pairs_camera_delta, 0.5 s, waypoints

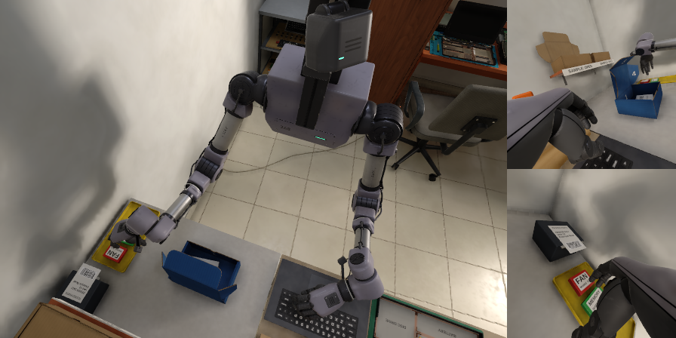R -454 277 1006, 0 54 84, -100 0 0, 81, tips 15 -1 124, 25 95 125, 5 95 125, -15 94 122, -38 94 107. L 154 420 895, -55 37 75, 74 -19 64, 29, tips 15 -25 125, 22 -69 126, 5 -69 126, -13 -69 122, -33 -70 109. Base. Camera 1921, 1 -54 -84

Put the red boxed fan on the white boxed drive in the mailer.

R: position x=-68 y=+19 z=+1 rotation rx=-0.1 ry=+10.9 rz=+18.1 grip=-1 thumb thumb_x=+0 thumb_y=+0 thumb_z=+0 index index_x=+0 index_y=+0 index_z=+0 middle middle_x=+0 middle_y=+0 middle_z=+0 ring ring_x=+0 ring_y=+0 ring_z=+0 little little_x=+0 little_y=+0 little_z=+0 | L: position x=+0 y=+0 z=+0 rotation rx=+0.1 ry=+0.0 rz=+0.0 grip=-1 thumb thumb_x=+0 thumb_y=-1 thumb_z=+0 index index_x=+0 index_y=+1 index_z=-1 middle middle_x=+0 middle_y=+0 middle_z=+0 ring ring_x=+0 ring_y=+0 ring_z=+0 little little_x=+0 little_y=+0 little_z=+0 | base forward=+0 left=+0 turn_left=+0.0
